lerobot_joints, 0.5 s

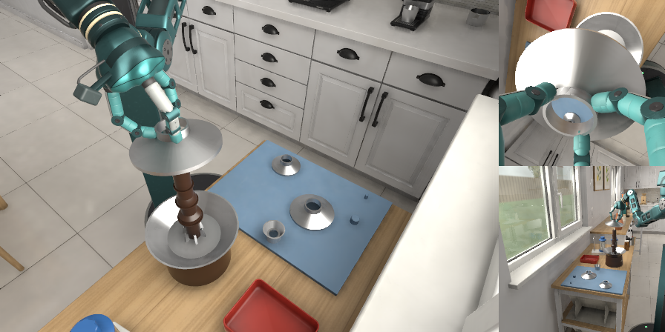R joints 112 58 85 46 -104 158, -18 -543 422, 24 -11 -96, -49 84 -22, 47, tips 0 -38 152, 17 10 147, -33 19 152. Torso joints 716. Base. Camera 29 -981 750, 16 69 -71, 98 -22 0
{"j1.pos": 112.3, "j2.pos": 58.3, "j3.pos": 85.0, "j4.pos": 46.1, "j5.pos": -104.1, "j6.pos": 157.8, "grip.pos": 32, "thumb_x.pos": 0.0, "thumb_y.pos": -37.8, "thumb_z.pos": 152.0, "index_x.pos": 16.8, "index_y.pos": 9.7, "index_z.pos": 147.0, "middle_x.pos": -33.0, "middle_y.pos": 19.1, "middle_z.pos": 151.9, "t1.pos": 715.9, "forward.pos": 0.0, "left.pos": 0.0, "turn_left.pos": 0.0}

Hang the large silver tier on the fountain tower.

{"j1.pos": 112.4, "j2.pos": 61.4, "j3.pos": 76.5, "j4.pos": 45.0, "j5.pos": -104.6, "j6.pos": 159.7, "grip.pos": 22, "thumb_x.pos": 0.0, "thumb_y.pos": -12.1, "thumb_z.pos": 143.0, "index_x.pos": 7.3, "index_y.pos": 4.2, "index_z.pos": 142.4, "middle_x.pos": -5.0, "middle_y.pos": -3.4, "middle_z.pos": 137.9, "t1.pos": 715.9, "forward.pos": -0.1, "left.pos": 0.0, "turn_left.pos": 0.0}
